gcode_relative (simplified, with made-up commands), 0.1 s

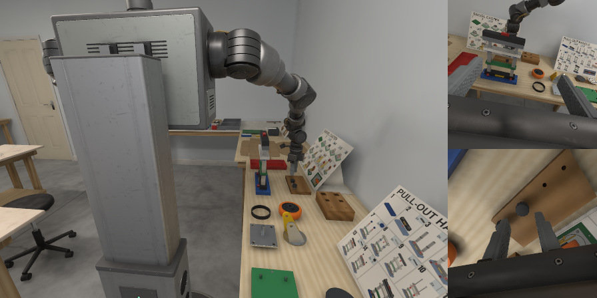R 529 -545 860, 0 0 -100, 86 -51 0, 37. L 469 72 1182, 0 -99 -16, -100 0 0, 110. Base. Camera -523 -279 1353, 94 11 -33, 11 -99 -2

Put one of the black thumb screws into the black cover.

T1 G91 G1 X-0.1 Y-0.2 Z-2.9
